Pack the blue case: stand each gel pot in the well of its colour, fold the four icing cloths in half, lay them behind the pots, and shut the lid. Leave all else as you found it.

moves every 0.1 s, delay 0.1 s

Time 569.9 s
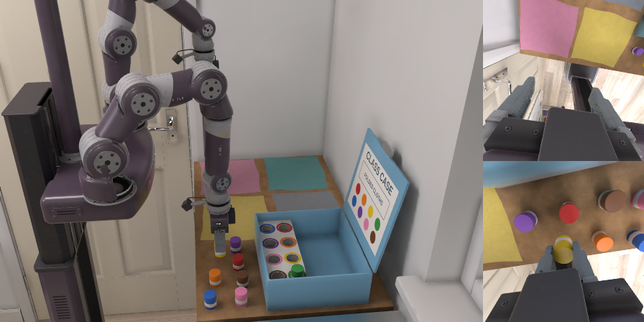C529 R487735540500600501509501400031e482610537 L474664642499600499508500400094e425565614

R511457495e480464485
R520461492
R531471489
R539481486
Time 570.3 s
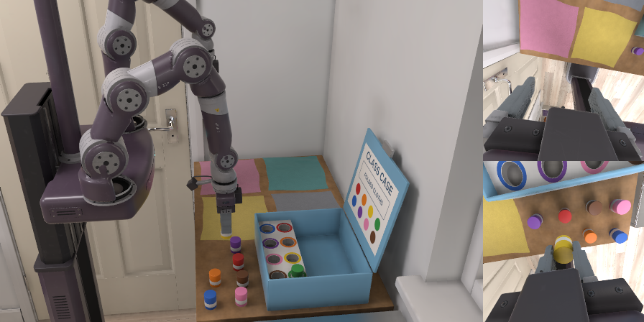C529 R494717538500600500509500400031e474594531 L473664642499600499508499400094e425566614

R543491485
R545496485
R545499485
R545499485
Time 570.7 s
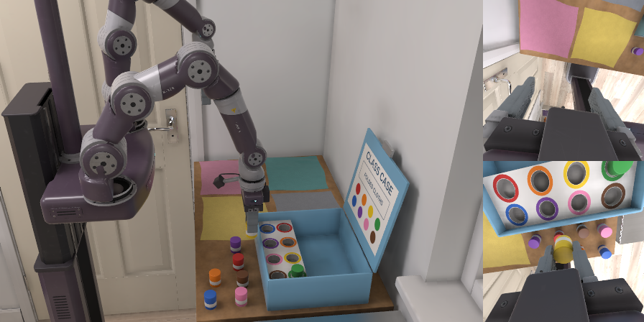C529 R512714532499600500509501400031e478595525 L474664642499600499508500400094e425566614

R545499485
R543501485
R538509487
R530517490
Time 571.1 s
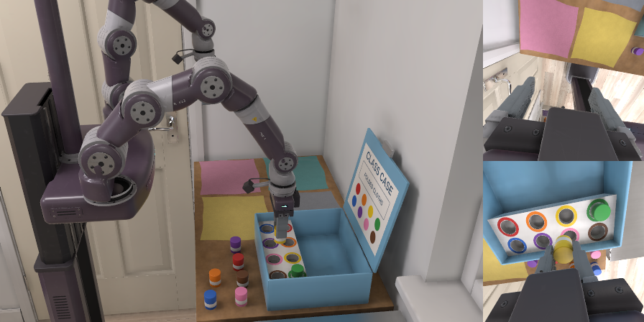C529 R531715526499600501510501400031e486602521 L474664642500600500508500400094e424566614

R518522494
R508522498
R501518500
R499512500
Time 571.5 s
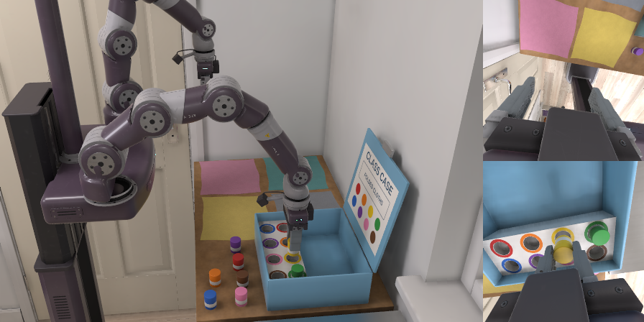C529 R538724524499600500509500400031e493613519 L474664642499600500508500400094e424566614

R499505500
hold
R499500500
hold
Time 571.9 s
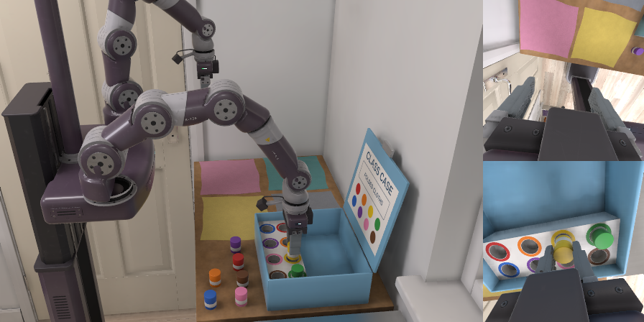C529 R538726524500600500510500400031e493615519 L474664642499600500508500400094e424566614

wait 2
R498499500
R498500500
R498503500
R499506500
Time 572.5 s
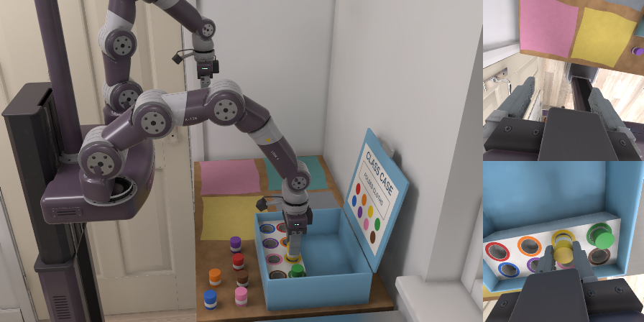C529 R538727524500600500510500400031e493615520 L474664642499600500508500400094e424566614

R499508500
R499509499
R499508499
R499504500
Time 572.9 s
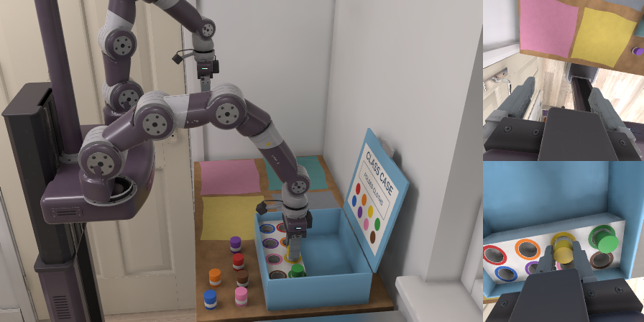C529 R538730524500600500510500400031e494618520 L474664642499600500508500400094e424566614

R499501500
hold
hold
R499499500500500500512
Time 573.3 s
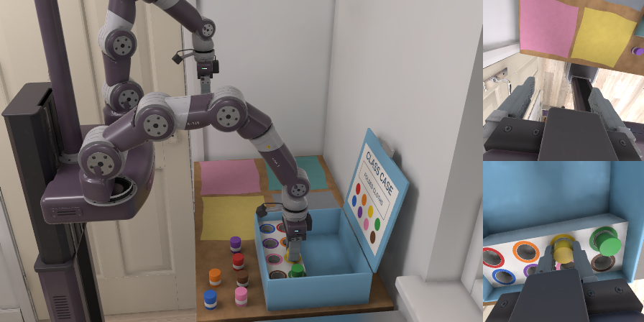C529 R538732524500600500510500400031e495619520 L474664642499600500508500400094e424566614

hold
hold
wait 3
R499492499
R498484499
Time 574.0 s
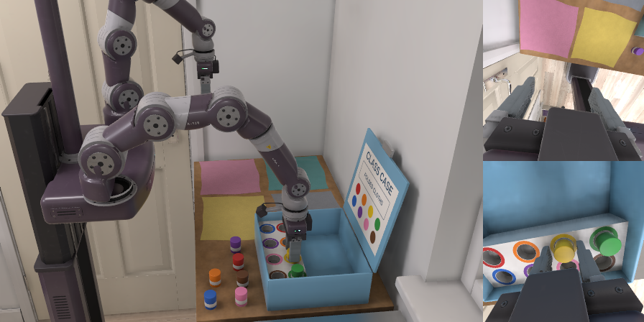C529 R538732525500600500510500400043e495619520 L474664642499600500508500400094e424566614

R496473499
R491467499500500500503
R477474499
R461485498
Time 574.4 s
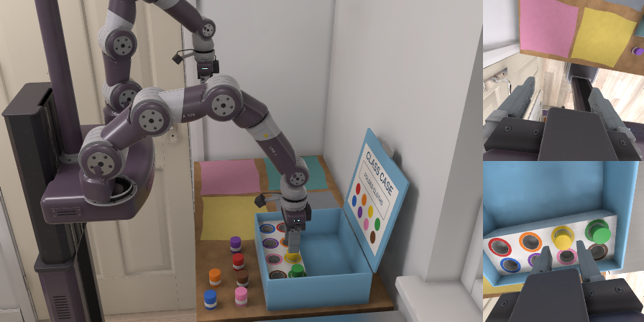C529 R537722524500600500510500400043e491611519 L474664642499600500508500400094e424566614

R452493497
R450498496500500501505
R450500496
R450500496500500501505
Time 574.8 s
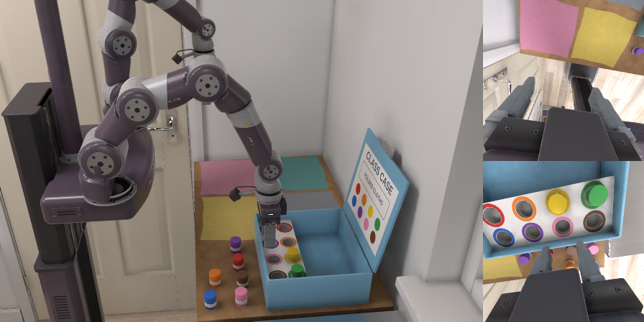C529 R518718523501600500509500400045e483600519 L473664642499600499509500400094e424566614

R450500497
R449500497
R451505497
R455512497
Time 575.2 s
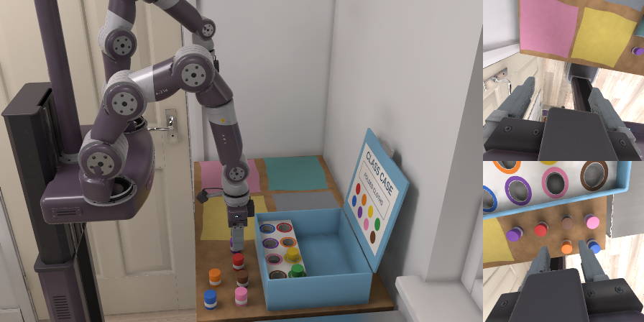C529 R497718521501600500509500400050e476594519 L474664642499600499508500400094e425566614

R469526498e516520501 Le501500500
R484539499501500501503
R495544499
R499541499
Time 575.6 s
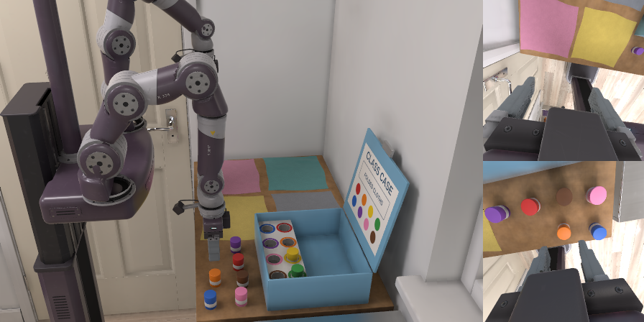C529 R484729520500600500509500400053e481602519 L473663642500600500508500400094e425565614

R499533500500500499500
R498526500
R499518500
R499512500
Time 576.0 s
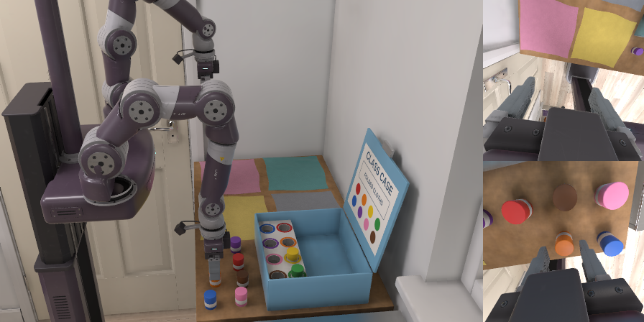C529 R484744520500600500509500400053e488617520 L474664642499600500508500400094e424565614

R500506500
hold
hold
R499499499500500500470
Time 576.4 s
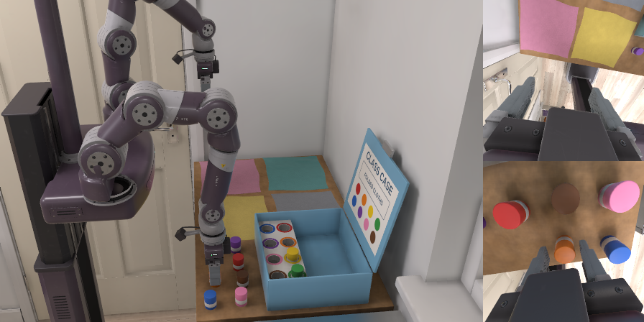C529 R484748520500600500509500400053e489621520 L474664642499600500508500400094e425566614

hold
hold
hold
hold
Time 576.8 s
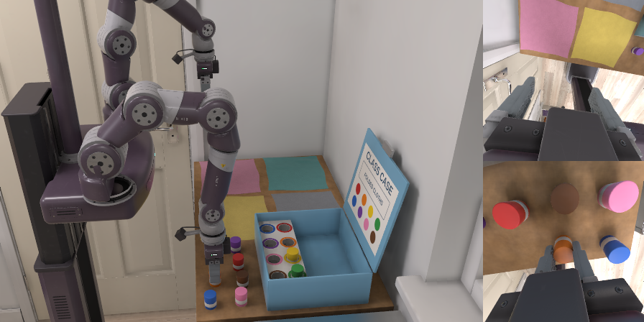C529 R484748520500600500509500400031e489620520 L474664642499600500508500400094e425566614

hold
R499492500
R499483500
R499473500
R498465499
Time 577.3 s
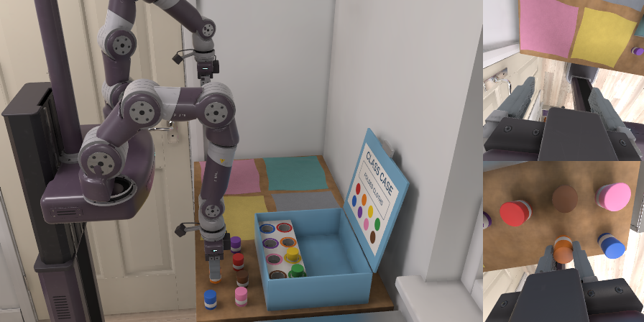C529 R484743520500600500509500400031e488617520 L474664642499600500508500400094e425566614

R500458500
R504454501
R513456505
R523462508e477470503 Le500499500
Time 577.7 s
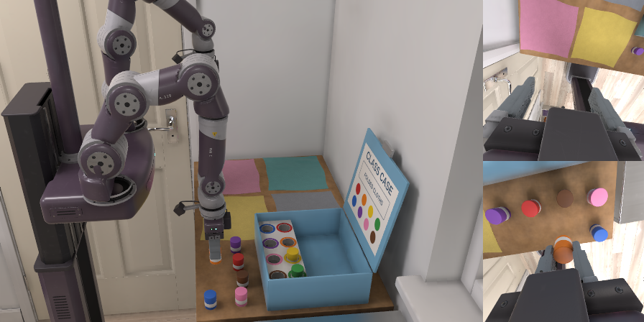C529 R485725521501600500509500400031e480600519 L474664642499600500509500400094e425566614

R532473513
R539482516500500500500
R544491517
R545497518
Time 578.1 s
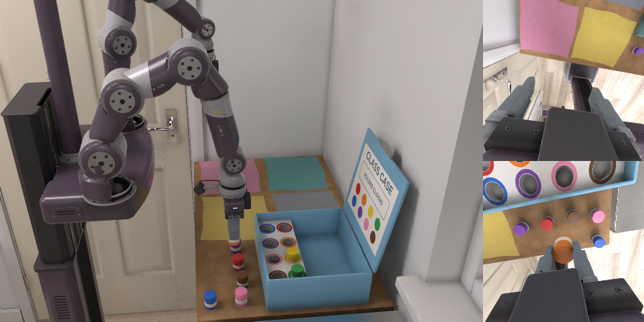C529 R500714527500600500509500400031e474592522 L473664642499600500508500400094e425565614

R545499518
R545499518
R544499517
R543501517
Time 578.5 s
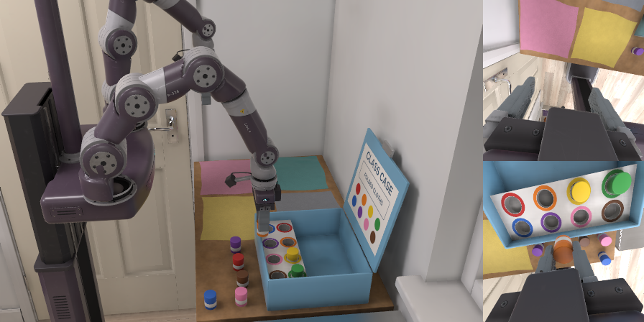C529 R520714535499600500509500400031e481598526 L474664642499600500508500400094e425565614

R538508515500500499500
R531516512
R519521507
R507523503
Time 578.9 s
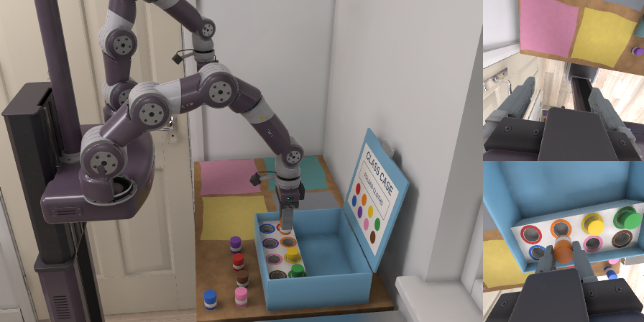C529 R535719541499600500509500400031e489609529 L474664642500600500508500400094e425565614

R500519500
R498512499
R499505499
hold
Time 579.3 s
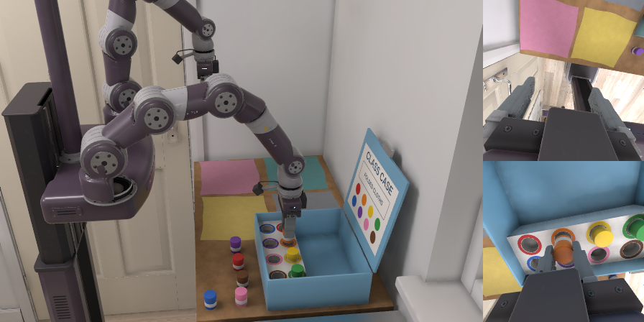C529 R536726542500600500509500400031e492615530 L473664642499600500508500400094e424565614

hold
hold
R499500500
R499501500
R499503500
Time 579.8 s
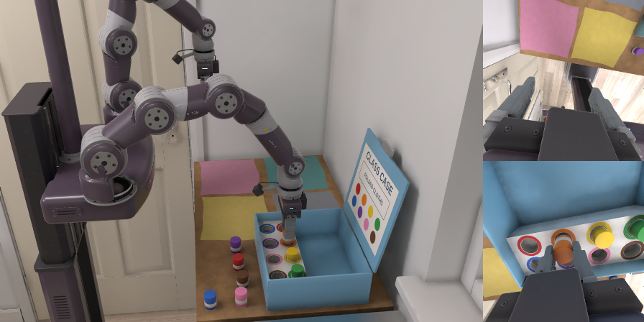C529 R536727542500600500509500400031e492616530 L474664642499600499508500400094e425565614

R499506499
R499508499
R499509499
R499507500
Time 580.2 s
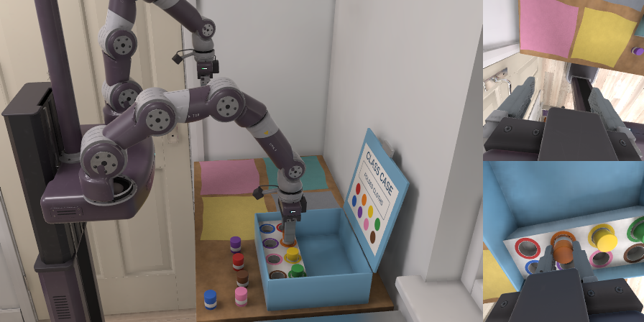C529 R536730542500600500509500400031e493618530 L474664642499600499508500400094e425565614

R499504500
R499502500
hold
R499499499
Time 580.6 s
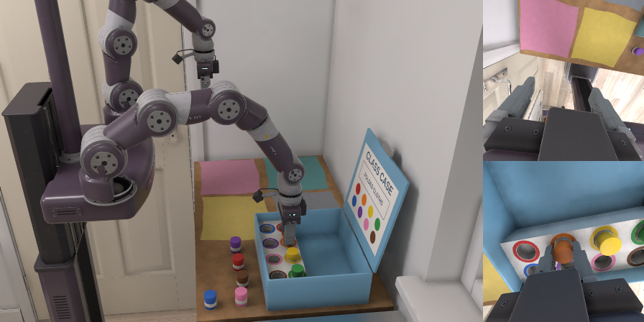C529 R536732542500600500509500400031e493620531 L474664642499600499508500400094e425565614

hold
hold
hold
R499499500500500500512
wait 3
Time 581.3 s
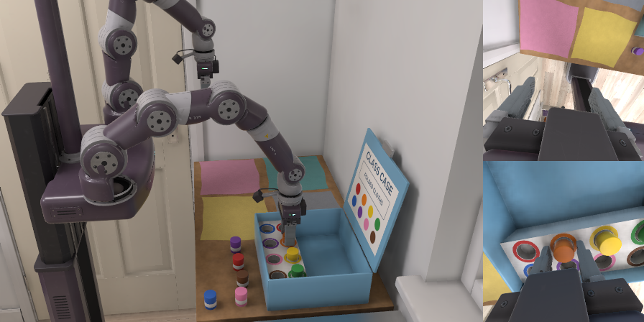C529 R536732542500600500509500400043e493620531 L474664642499600499508500400094e425565614

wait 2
R499492499
R498483499
R496472499
R490466498500500500503
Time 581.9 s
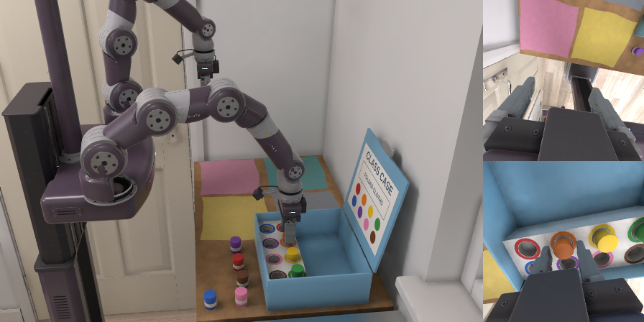C529 R536728542500600500509500400043e492617530 L474664642499600499508500400094e425565614

R474474496
R458486494500500500504
R450495493
R448499493500500501503
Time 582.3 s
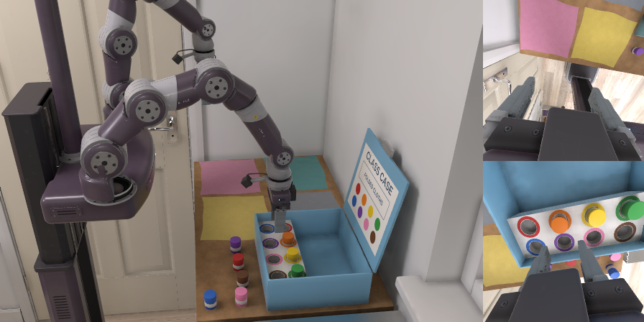C529 R526718540501600500509500400048e485604529 L474664642499600499508500400094e425565614

R449503493
R452509493
R465525495
R480539497
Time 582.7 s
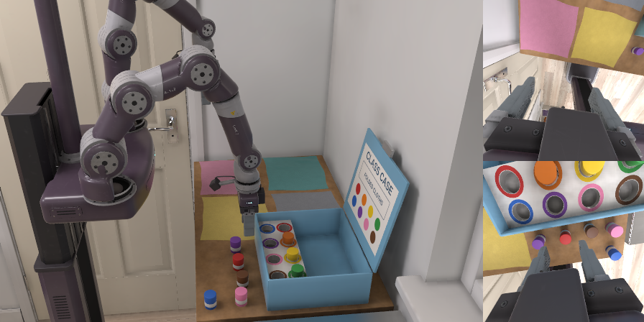C529 R505720537501600500509500400051e478598529 L473664642499600499508500400094e425565614

R491544499
R497542499
R499536499
R499528499
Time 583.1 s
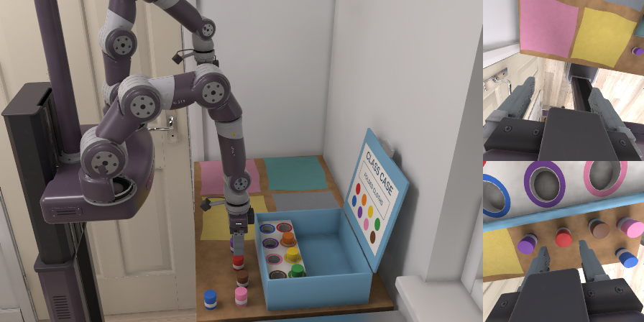C529 R500737537500600500509500400051e485612532 L474664642499600500508500400094e425565614

R499519500501500499500
R499512500
R499506499
hold
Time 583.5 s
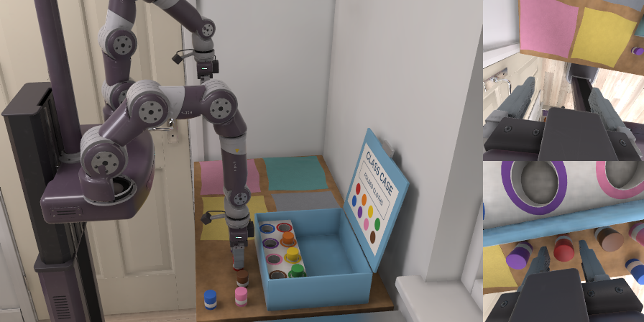C529 R500747537500600500509500400051e488621533 L473664642500600500508500400094e425565614

hold
hold
R499499500500500500471
hold
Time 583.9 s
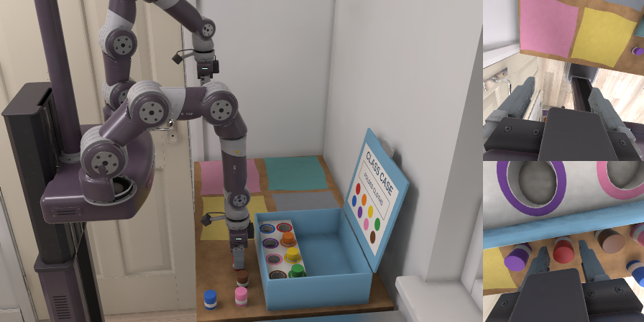C529 R500748537500600500509500400051e488621533 L474664642499600499508500400094e425565614

hold
hold
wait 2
R499492499
R499484499
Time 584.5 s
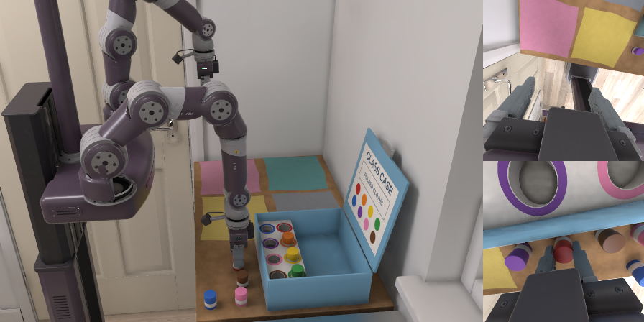C529 R500748537500600500509500400031e488621533 L474664642499600499508500400094e425565614

R499475499
R499467500
R500459500
R503456501
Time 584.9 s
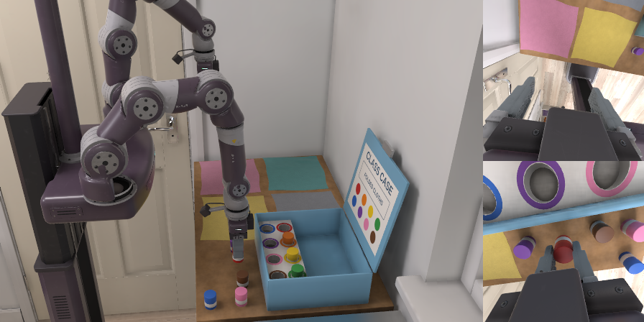C529 R500738537501600500509500400031e485612532 L474664642499600499508500400094e425565614

R509457505
R516461510
R526470516
R533480521
